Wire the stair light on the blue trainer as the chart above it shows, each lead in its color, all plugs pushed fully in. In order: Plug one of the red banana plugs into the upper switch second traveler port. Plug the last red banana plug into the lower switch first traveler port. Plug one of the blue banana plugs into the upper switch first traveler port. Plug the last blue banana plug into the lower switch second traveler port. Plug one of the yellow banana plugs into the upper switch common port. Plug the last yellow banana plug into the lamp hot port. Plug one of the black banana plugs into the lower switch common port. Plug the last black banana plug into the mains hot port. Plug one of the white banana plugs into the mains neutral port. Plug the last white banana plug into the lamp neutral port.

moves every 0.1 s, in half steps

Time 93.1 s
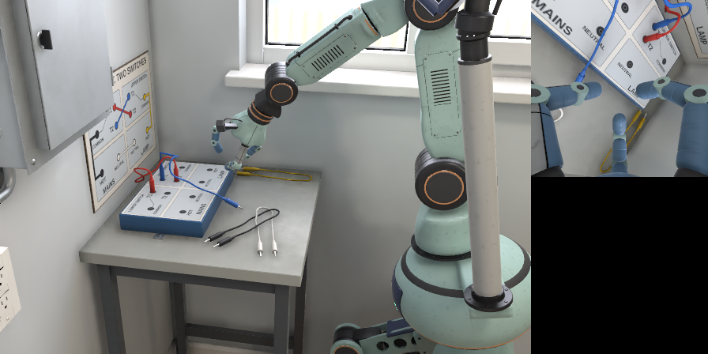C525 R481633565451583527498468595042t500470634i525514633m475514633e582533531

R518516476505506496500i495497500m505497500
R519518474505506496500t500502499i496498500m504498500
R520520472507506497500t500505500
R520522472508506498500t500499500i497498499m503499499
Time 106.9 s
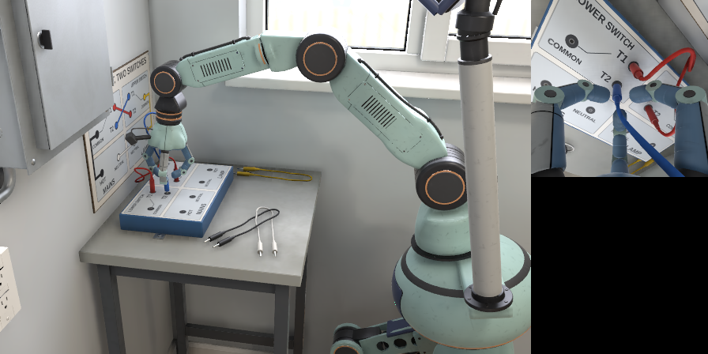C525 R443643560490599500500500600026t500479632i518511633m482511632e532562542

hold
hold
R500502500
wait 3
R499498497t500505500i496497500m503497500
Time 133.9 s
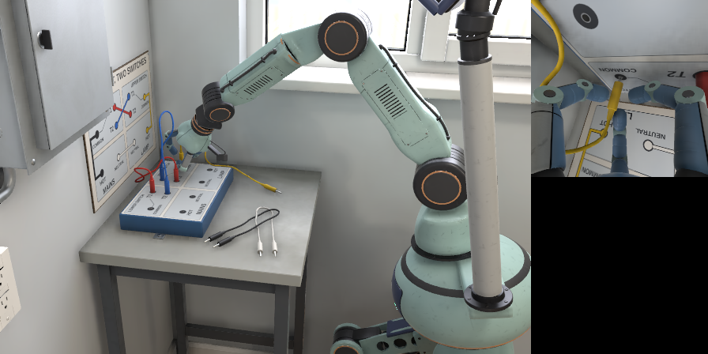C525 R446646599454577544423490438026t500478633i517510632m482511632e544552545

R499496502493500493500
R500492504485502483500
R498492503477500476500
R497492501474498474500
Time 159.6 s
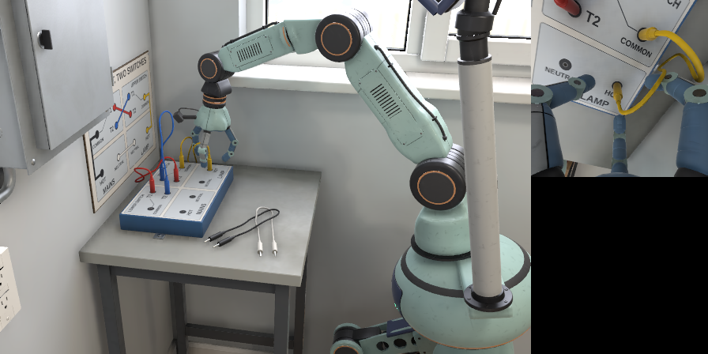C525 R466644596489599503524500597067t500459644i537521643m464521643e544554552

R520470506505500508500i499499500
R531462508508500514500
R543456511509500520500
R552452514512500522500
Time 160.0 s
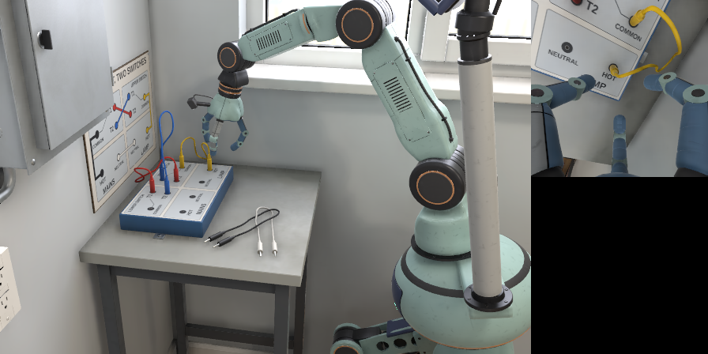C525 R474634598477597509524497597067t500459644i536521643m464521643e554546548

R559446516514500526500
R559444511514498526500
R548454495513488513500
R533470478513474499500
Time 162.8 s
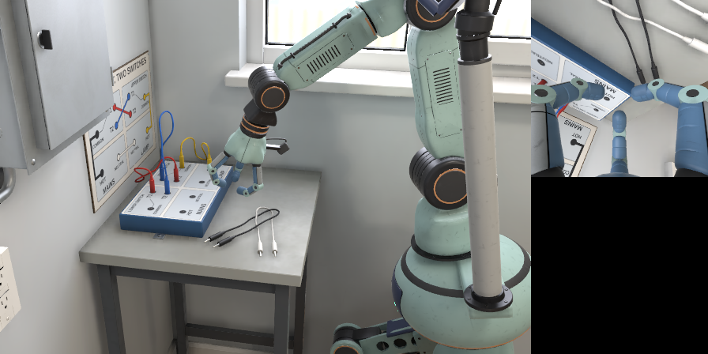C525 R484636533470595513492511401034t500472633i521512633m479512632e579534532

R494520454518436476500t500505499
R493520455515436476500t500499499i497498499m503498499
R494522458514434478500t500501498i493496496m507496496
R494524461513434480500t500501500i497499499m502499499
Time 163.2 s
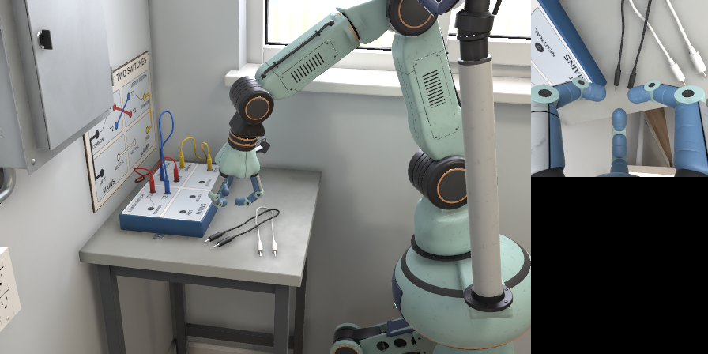C525 R483640524480597513537520409028t500474632i517510632m482510632e570537530

R497524467510440485500t500506498i494497497m506497497
R497526475508452488500t500501501i501501501m499501501
R497530482504470493500t500502501i504502502m497502502
R499534487
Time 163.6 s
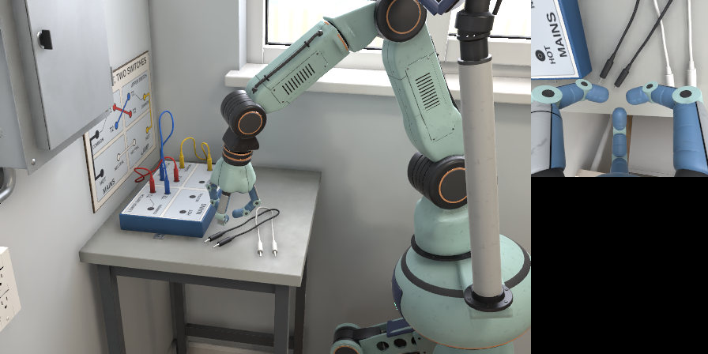C525 R482647518485598513569519430024t500478632i516509632m484510631e563539528

R500528493
R499518497
R500508500
hold
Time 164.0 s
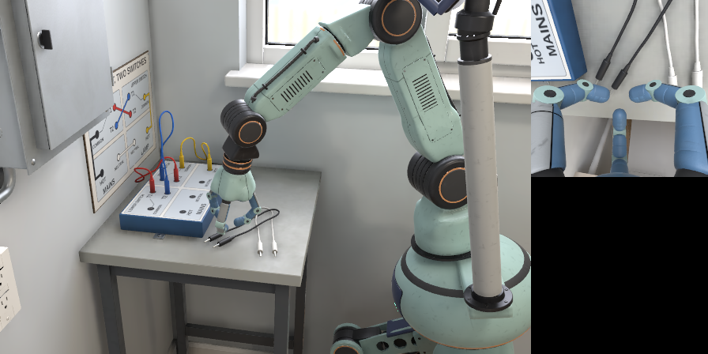C525 R482650517485598513569519430026t500478632i519510633m482511632e561540527

R500500500500498500500
hold
hold
R501508503
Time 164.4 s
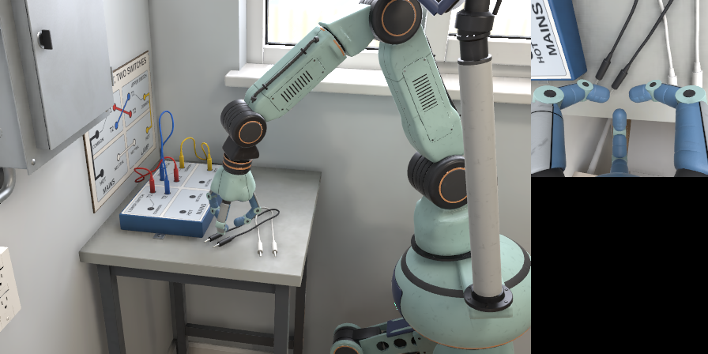C525 R482650517485598512569519431026t500478632i519510633m482511632e561540527

R500518504
R498526506
R498530506
R500532504
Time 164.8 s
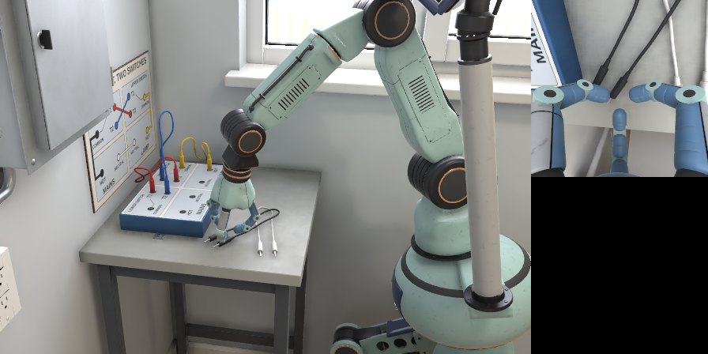C525 R482656518485598512569519431026t500478632i519510633m482511632e558542527

R500530504501500498500
R501528503
R499526502
R499518502
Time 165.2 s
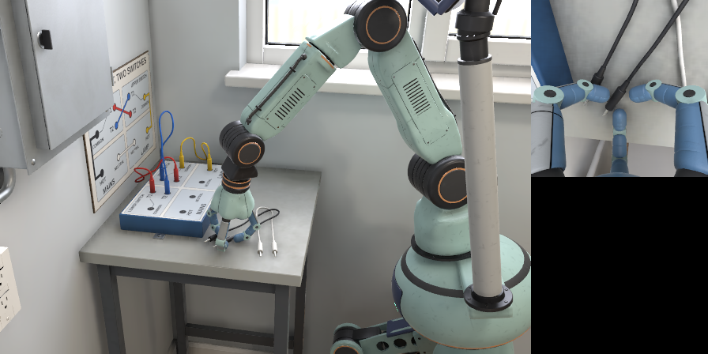C525 R482662519486598513570519431026t500478632i519510633m482511632e554544526

R500512500t500505500i496498500m504498500
R500508500
R500508500t500505500m504498500
Rt500504500i496498501m504498500
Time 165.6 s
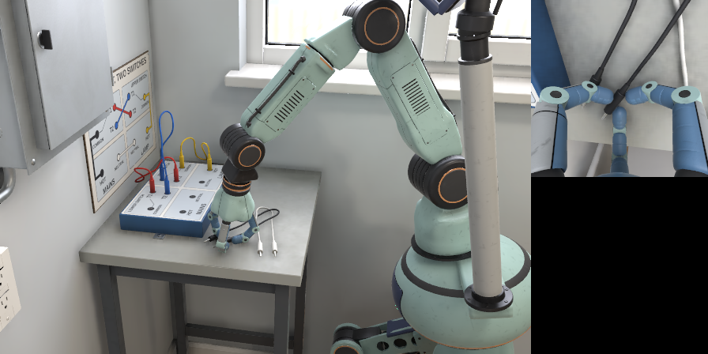C525 R482663519486598513570519431017t500483632i515508631m486508632e553544526

Rt500499500m503498501
Ri501501501m503498501
Rm504498501
Ri500501501m500500501
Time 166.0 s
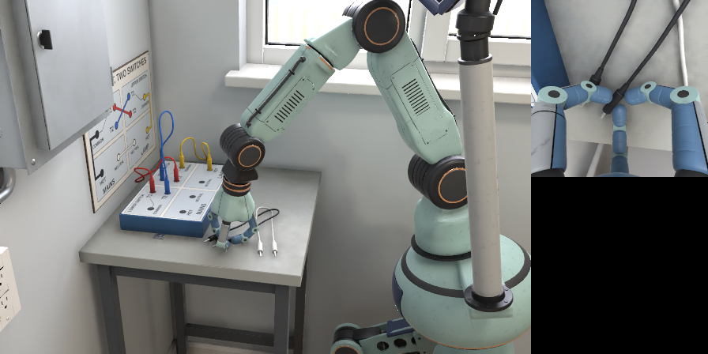C525 R482663519486598513570519431015t500482632i514507631m489506632e553544526

Rt500504499i496498499m502499499
Rt500507496i492496496m505497496
Rt500509495i490495494m508495494
hold
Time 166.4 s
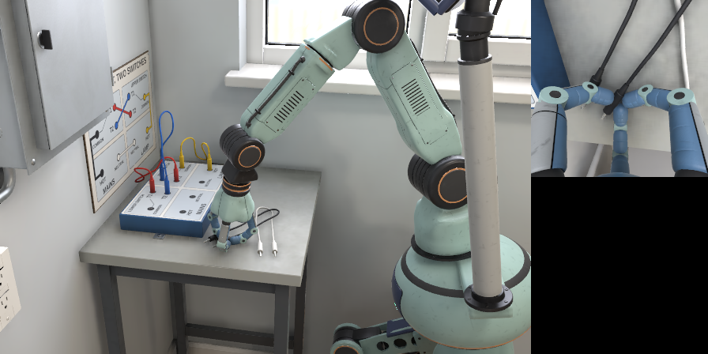C525 R482664519486598513570519431009t500484631i509507630m492507630e553544526

Rt500508496i493495495m507494494
Rm506494495
hold
hold
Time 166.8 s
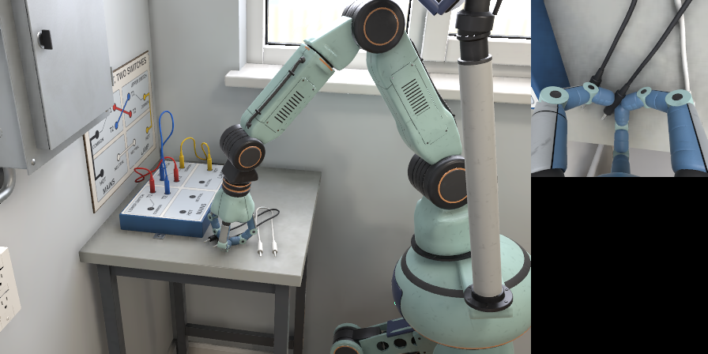C525 R482664519486598513570519431007t500485631i507508629m493507630e553544526

R504500493490500494500
R509498486481500488500
R509498486478500486500
R509500486480498487500t500507497
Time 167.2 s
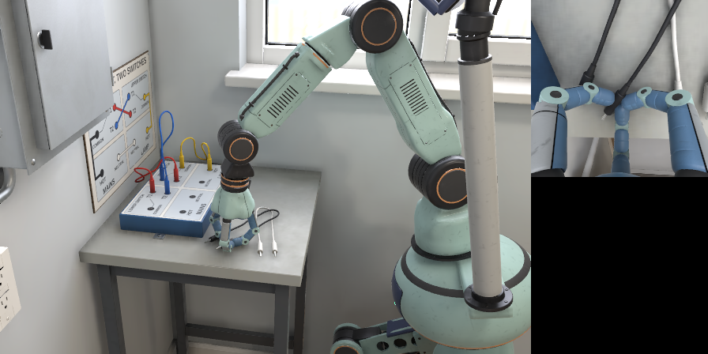C525 R484663516494600500571505429007t500485631i507508629m494507630e553544527

R505502492486498491500t500505498i499496498m502496497
R502504497t500501500i504499501m496499500
R500504500t500498501i508501503m492502502
R500506500i509502503m491502502
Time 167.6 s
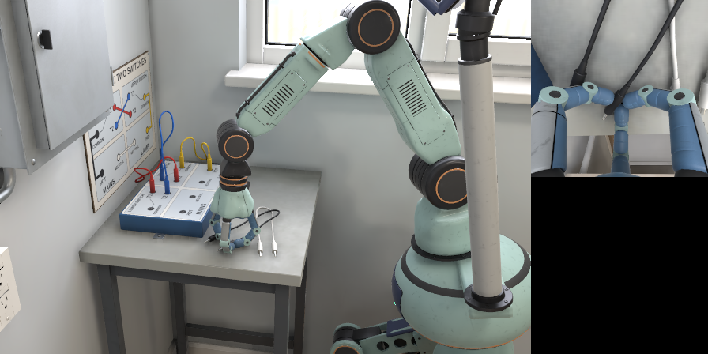C525 R484664515496600496571500430010t500484631i509508630m491508630e552545528

Rt500498502i508501503m491501503
R501506498t500498502i507501503m493501502
Rt500499501i503500502m502497501
Rt500500501
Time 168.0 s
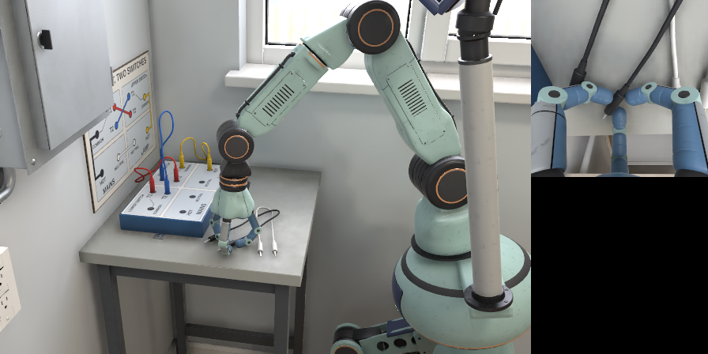C525 R484664515496600496571500430018t500483632i514508631m485509632e552545528

Rt500500501m504498500
R500508500m504498500
Rm504498500
Rm504497500
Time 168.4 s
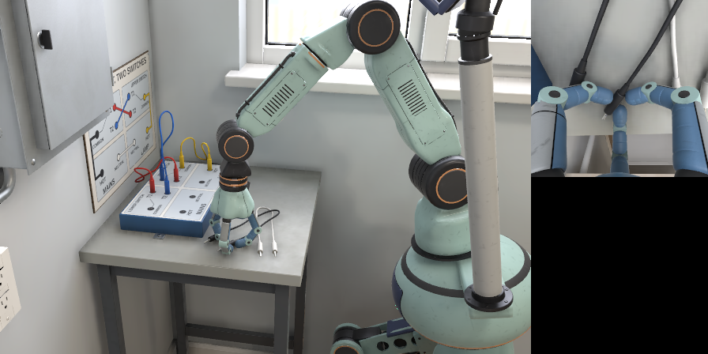C525 R484664515496600496571500430016t500483632i514508631m488508633e552545528

Rm504497500
Rm504497500
Rm504497500
Rm500499500
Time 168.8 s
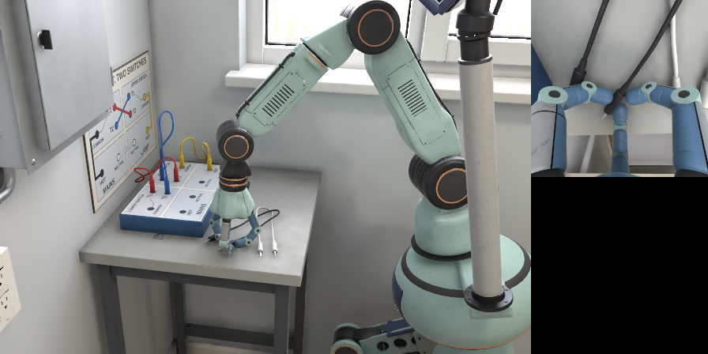C525 R484664515496600496571500430014t500483632i514508631m490507633e552545527

Rt500503499i497499499m503497497
Rt500506497i493496496m507495494
Rt500508496i490495494m510493492
hold
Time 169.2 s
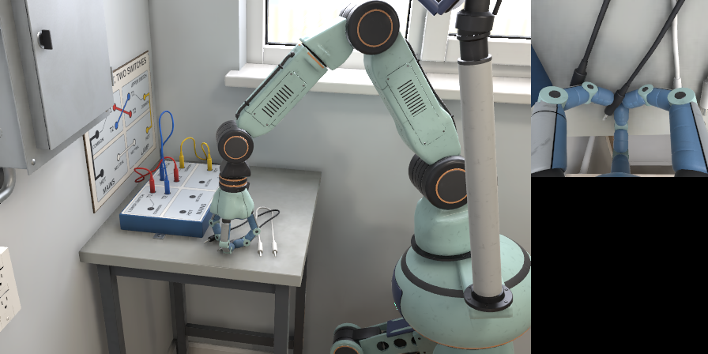C525 R484664515496600496571500430009t500484631i510507629m493507631e552545527

Ri495496497
Ri498496498m505493496
hold
hold
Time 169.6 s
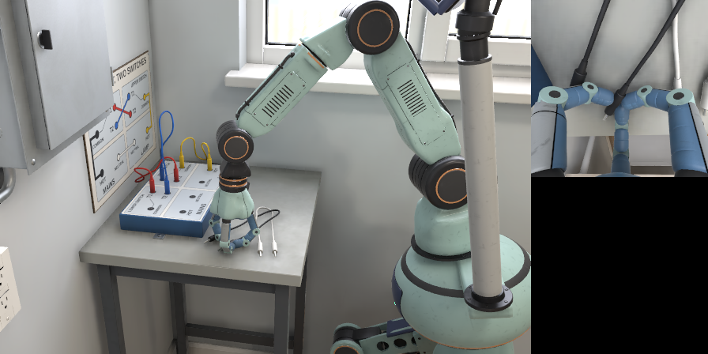C525 R484664515496600496571500430007t500484631i508507629m494507630e552545527

hold
Rt500507497i498495498m504492495
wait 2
R503498499m504491495
R503490499
R500482500t500509495i498495497m504491495
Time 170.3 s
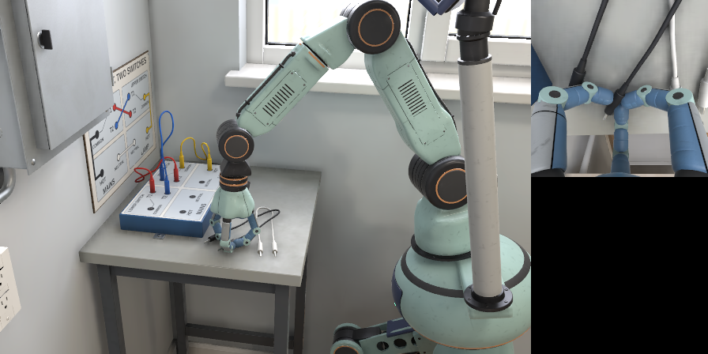C525 R484664515496600496571500430007t500484632i508506629m494506630e552545528

R499474502
R499462502500504500500
R500450504501510503500
R500440512501520506500
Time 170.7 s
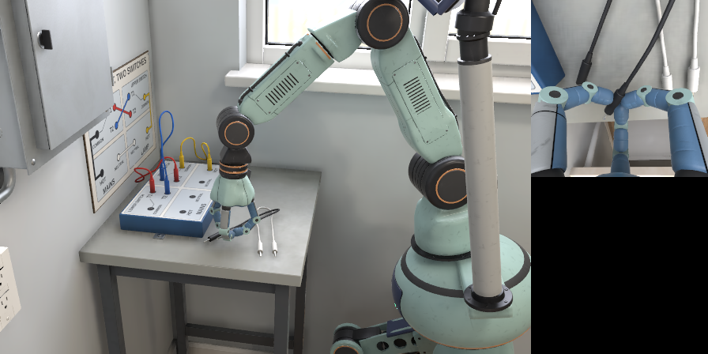C525 R484655515495600497569501427007t500484632i508506629m494506630e557542528

R500434519500528507500
R499432523499532509500
R500434526499532509500t500509494i499494498m503490496
R498434529499532509500
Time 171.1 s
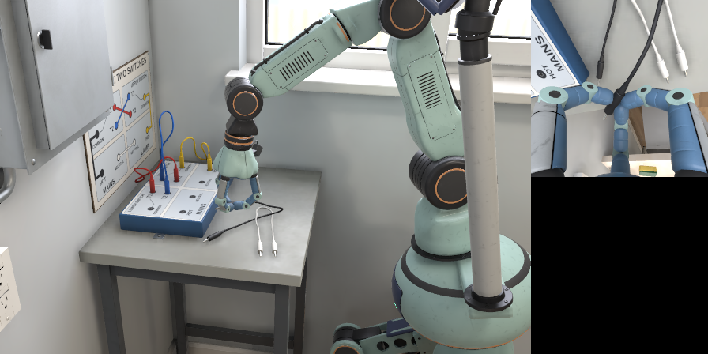C525 R484640520487599498550505413007t500484632i509506629m494506630e568537530

R497432531499532509500
R497430534498532511500
R497430534496532510500
R497430534496532510500
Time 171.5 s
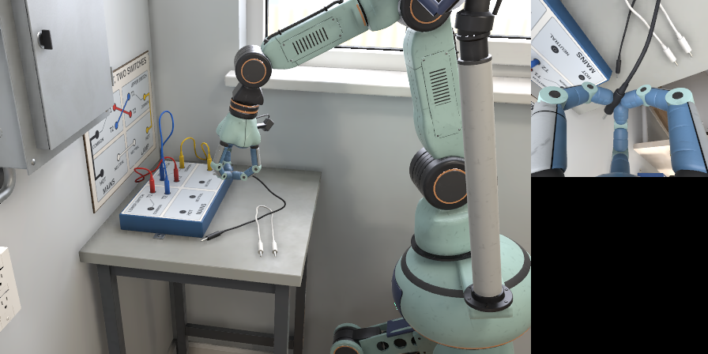C525 R483624528479598500526506404007t500483632i509506630m494505631e578534532

R497432534496530510500
R497430534495530511500
R499430535495530511500
R497430534495530508500
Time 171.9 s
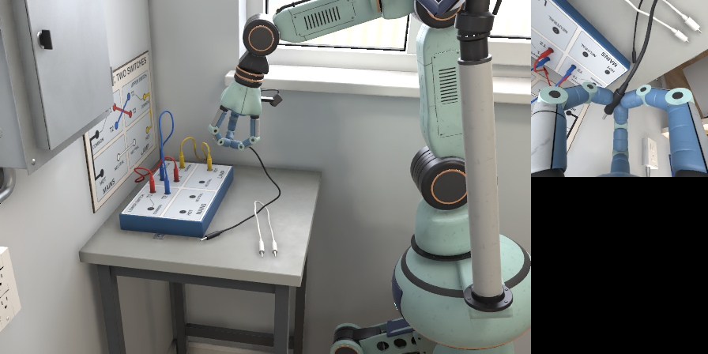C525 R483609535472596502503503400007t500483632i509506630m494505631e586533532

R497430534495528508500i500495498m502490495
R497430531494528510500
R498430529494528510500
R498428529494528510500
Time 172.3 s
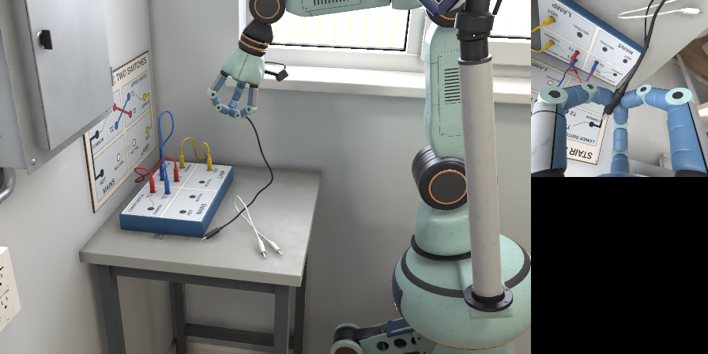C525 R482593542465594504481498402007t500483632i509505630m494505631e590532531

R497428527494526510500
R499436521494522510500
R499444516493518507500
R500450512495514504500t500510493i500494498m502491496
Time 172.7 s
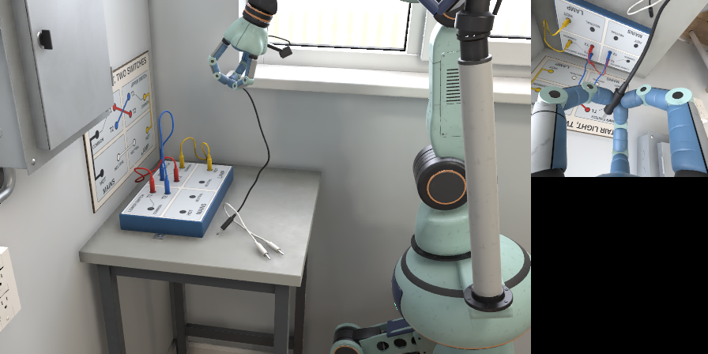C525 R482579547460591506465490407007t500483632i509505630m494505631e592532530

R499454509498510503500
R498458506
R500462504499502502500
R499464502
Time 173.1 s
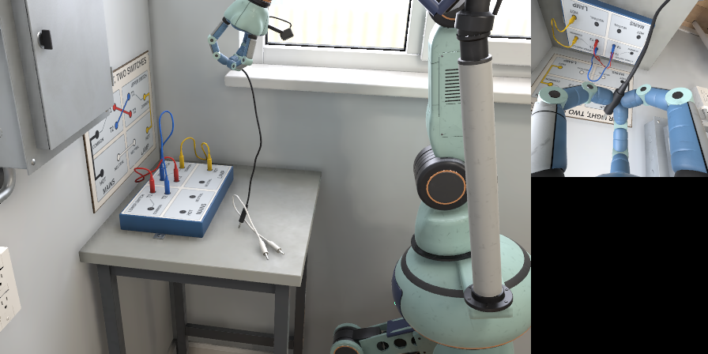C525 R482570548458591507461489409007t500483632i509505630m494505631e591532530

R499468502
R499472502
R500480500
R500490500
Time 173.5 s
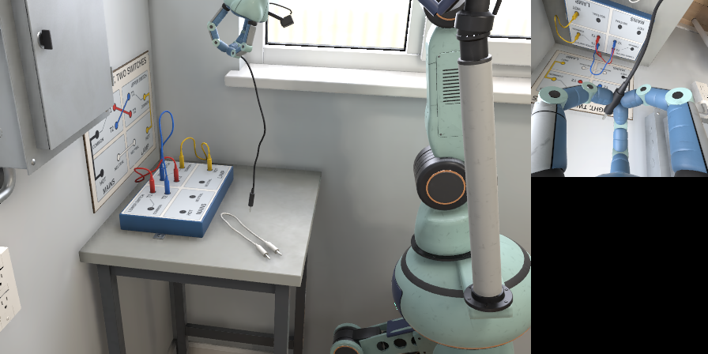C525 R482563549458591506460488409007t500483632i509505630m494505631e590532530

hold
hold
hold
hold
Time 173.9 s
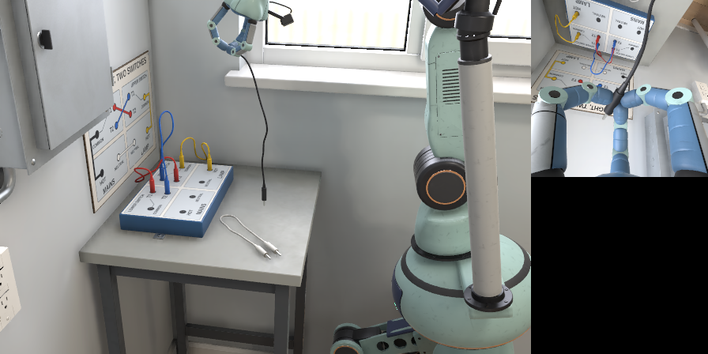C525 R482563549458591506460488409007t500483632i509505630m494505631e589532530

hold
Rt500511492i501494498
hold
hold
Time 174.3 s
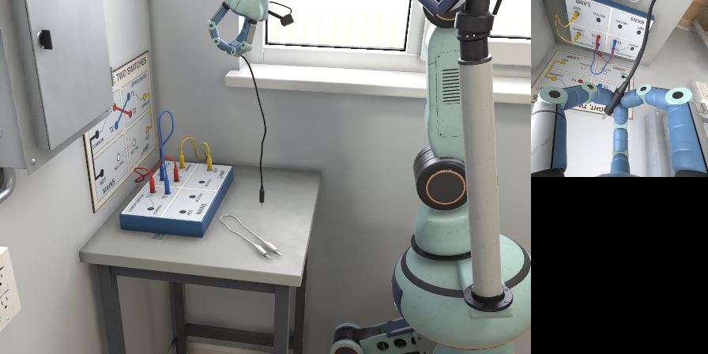C525 R482563549458591506460488409007t500483631i509505630m494505631e589532530

hold
hold
hold
hold
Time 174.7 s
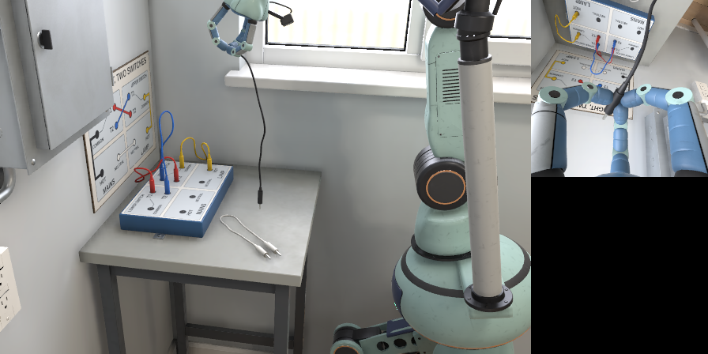C525 R482563549458591506460488409007t500483631i509505630m494505631e589532530

hold
hold
hold
hold
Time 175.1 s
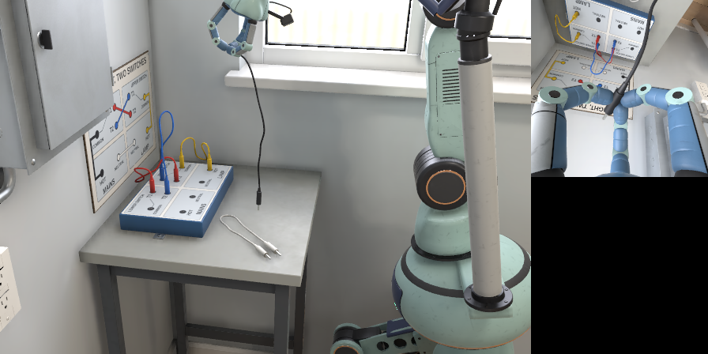C525 R482563549458591506460488409007t500483631i509505630m494505631e589532530

hold
hold
hold
hold
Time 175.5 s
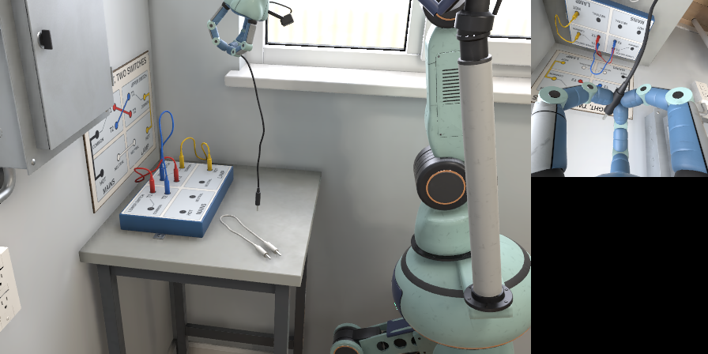C525 R482563549458591506460488409007t500483631i509505630m494505631e589532530

hold
hold
hold
hold
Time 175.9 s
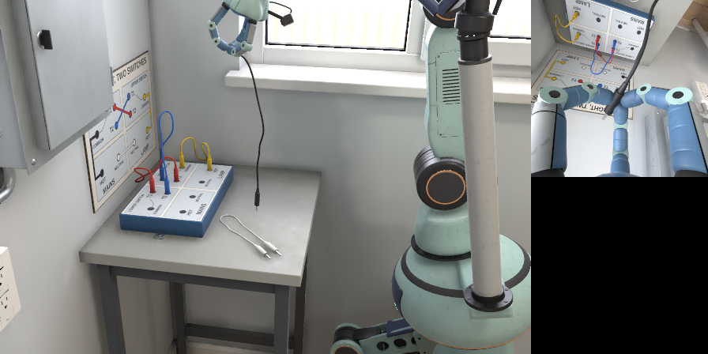C525 R482563549458591506460488409007t500483631i509505630m494505631e589532530

hold
hold
hold
hold
R496498491
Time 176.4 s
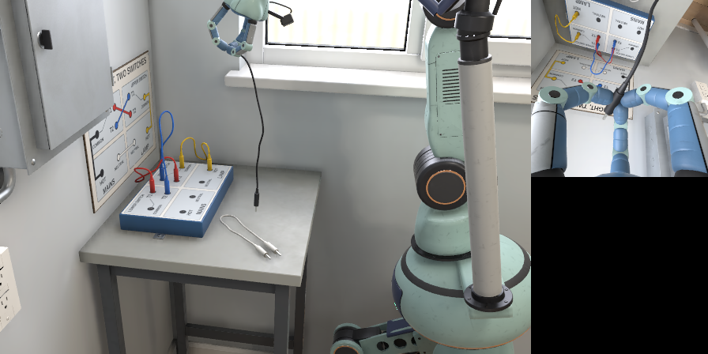C525 R482563549458591506460488409007t500483631i510505630m494505631e589532530

R491496480
R488496471
R483496463
R481496455
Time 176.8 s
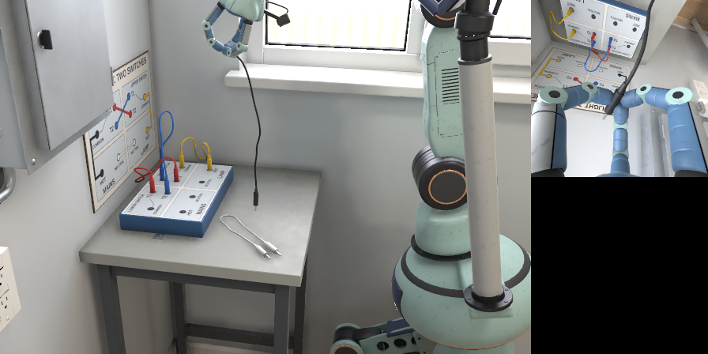C525 R479562543458591507460488409007t500483631i510505630m494505631e587533531

R482498450
R481502448
R482504446
R482506446497504501500
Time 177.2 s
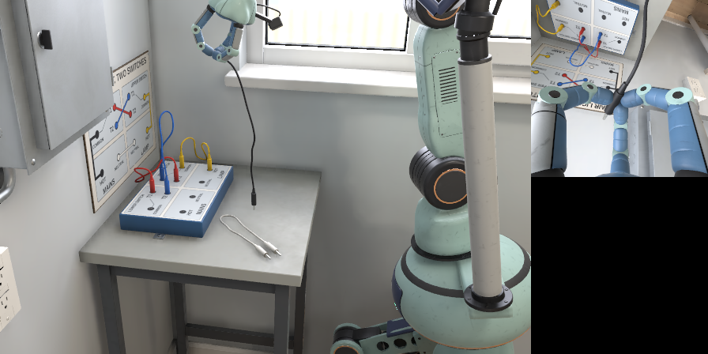C525 R475562532458591507460489409007t500483631i510505630m494505631e583533532

R482508450494510501500
R484512459492514502500
R485514464489518502500
R484514473488518504500
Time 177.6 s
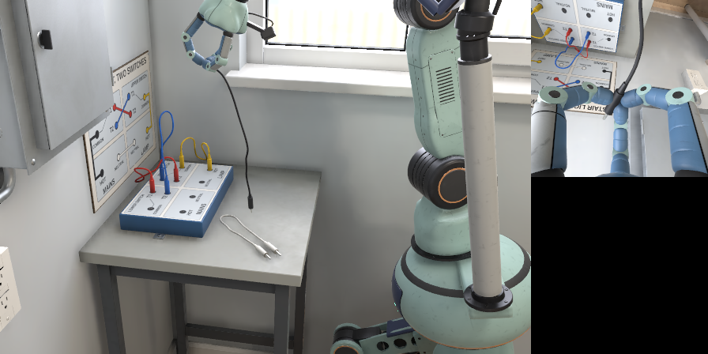C525 R471564523458590507453484413007t500483631i510505630m494505631e579534531

R483516482488518504500
R480520490488520504500
R477524495486520503500
R472530503483524504500
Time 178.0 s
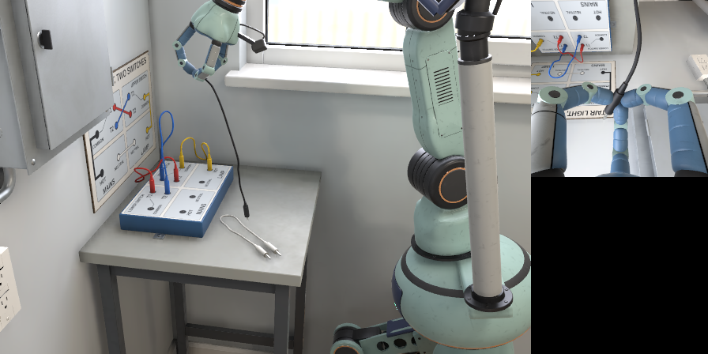C525 R467569519456590504439474425007t500483631i510505630m494505631e577535531

R469534511482528505500
R469536516481530507500
R469536518480530509500
R472536518479528508500
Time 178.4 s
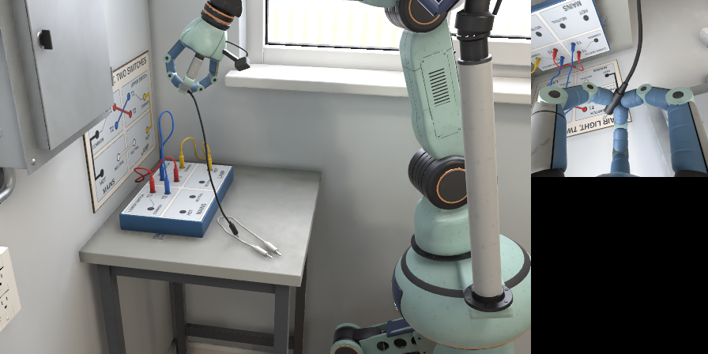C525 R460576522453588502428463442007t500483631i510505630m494505631e575535531

R477536518480528506500
R479536518480530506500
R480536516477530507500
R481536514477528507500
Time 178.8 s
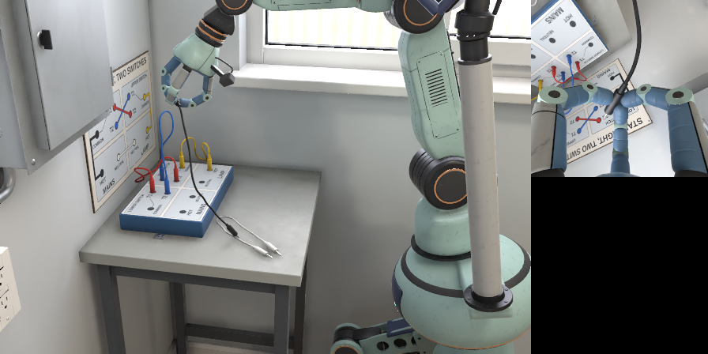C525 R454585526448585499419450469007t500483631i510505630m494505631e573536531

R483538513477526507500
R484538514477526507500
R484536514477528507500
R484536514478528505500
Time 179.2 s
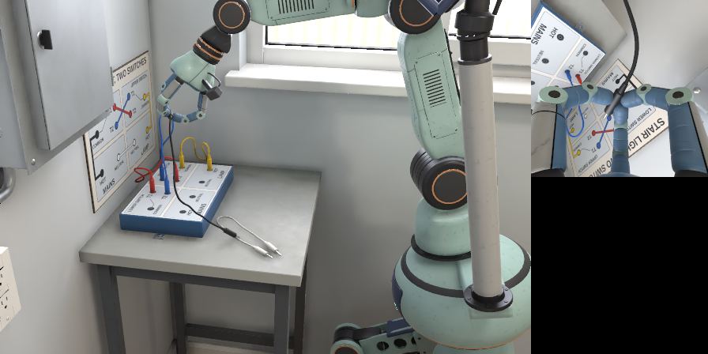C525 R451592528444583495418444493007t500483631i510505630m494505631e572536532

R484538511476526504500
R484538511475524506500
R484536511475524506500
R482536510473526504500
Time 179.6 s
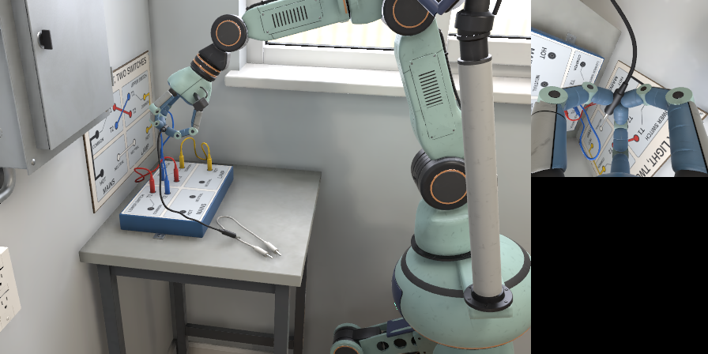C525 R447601531439579491422442523007t500484631i510505630m494505631e570537532

R480538509473524504500
R480540509475524506500
R481538512475524506500
R479538510472522506500
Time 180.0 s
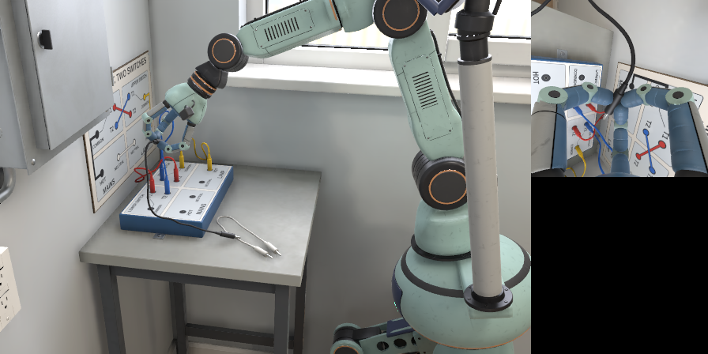C525 R442610533434574488430446548007t500484631i510505630m494505631e566538533

R477540509471522505500
R479542508472522503500
R477542507472522503500
R478544505472520503500
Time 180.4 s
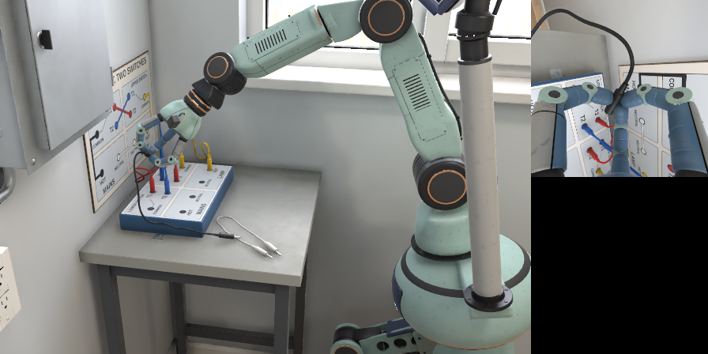C525 R437619535430569483442458570007t500484631i510505630m494505631e560541534

R478542505473518504500
R481542504476518504500
R482542503477516502500
R483542501477514502500
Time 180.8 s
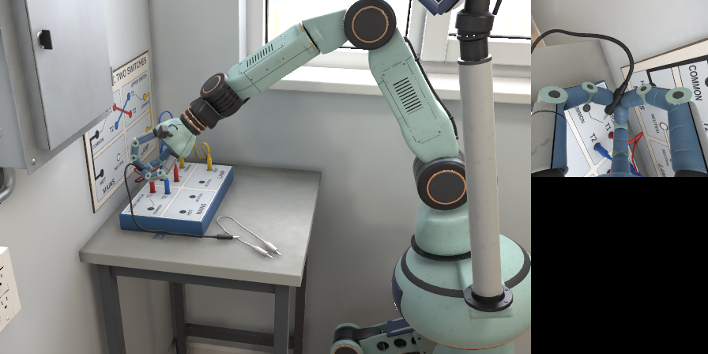C525 R432628535426564480453471583007t500484631i510505630m494505631e553545536

R483544501477514502500
R485546502480512502500
R486544500485508502500
R488536500
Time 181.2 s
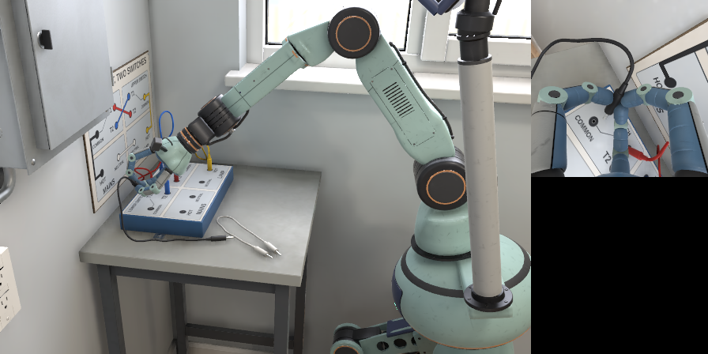C525 R428638536423560477461484590007t500484631i510505630m494505631e546549537

R490530501497502501500
R493520500500502500500
R496512500
hold
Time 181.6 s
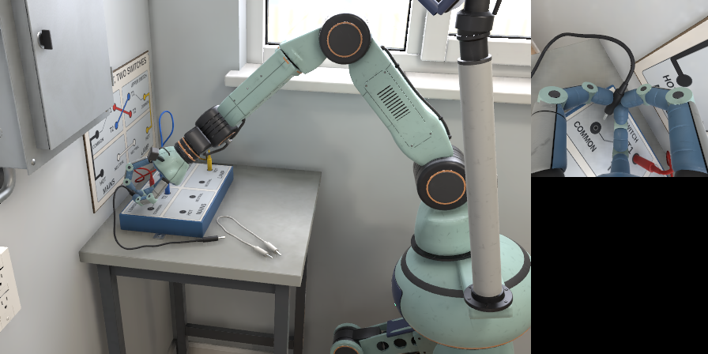C525 R427642536423560478462484591007t500484631i510505630m494505631e542552538

hold
hold
hold
hold
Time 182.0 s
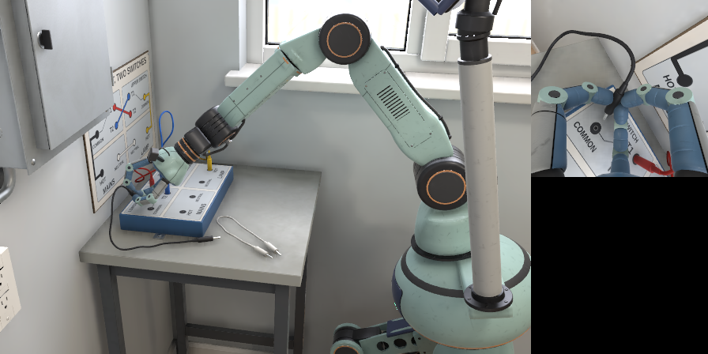C525 R427643536423559478462484591007t500484631i510505630m494505631e542552538

R502500501
hold
hold
hold
